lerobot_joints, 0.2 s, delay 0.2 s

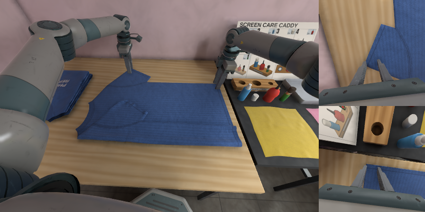R joints 91 16 -101 56 -83 81 -64, 777 -141 18, 0 0 -100, -98 -22 0, 40. L joints 93 32 -107 49 103 -80 -63, 784 386 20, 0 0 -100, -98 -21 0, 40. Torso joints 606. Base. Head 15 50. Camera 132 21 526, 62 17 -77, 26 -97 0
{"right_j1.pos": 91.3, "right_j2.pos": 16.1, "right_j3.pos": -101.1, "right_j4.pos": 55.6, "right_j5.pos": -82.8, "right_j6.pos": 81.4, "right_j7.pos": -63.6, "right_grip.pos": 31, "left_j1.pos": 93.3, "left_j2.pos": 32.3, "left_j3.pos": -107.5, "left_j4.pos": 48.9, "left_j5.pos": 102.6, "left_j6.pos": -79.8, "left_j7.pos": -62.5, "left_grip.pos": 31, "t1.pos": 606.0, "forward.pos": 0.0, "left.pos": 0.0, "turn_left.pos": 0.0, "pan.pos": 14.9, "tilt.pos": 50.0}

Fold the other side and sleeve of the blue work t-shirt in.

{"right_j1.pos": 90.9, "right_j2.pos": 16.0, "right_j3.pos": -101.2, "right_j4.pos": 55.4, "right_j5.pos": -83.0, "right_j6.pos": 81.0, "right_j7.pos": -63.7, "right_grip.pos": 31, "left_j1.pos": 92.8, "left_j2.pos": 32.2, "left_j3.pos": -107.4, "left_j4.pos": 48.5, "left_j5.pos": 102.5, "left_j6.pos": -79.4, "left_j7.pos": -62.7, "left_grip.pos": 31, "t1.pos": 606.0, "forward.pos": 0.0, "left.pos": 0.1, "turn_left.pos": 0.0, "pan.pos": 15.0, "tilt.pos": 50.0}
